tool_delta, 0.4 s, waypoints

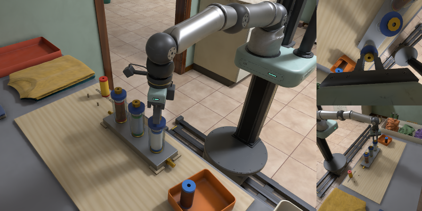R 4 500 569, -3 100 -1, 14 2 99, 25. Base. Camera 688, 1 63 78, 100 -1 0

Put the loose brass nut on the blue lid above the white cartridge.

R501500502501499598491 B500500500
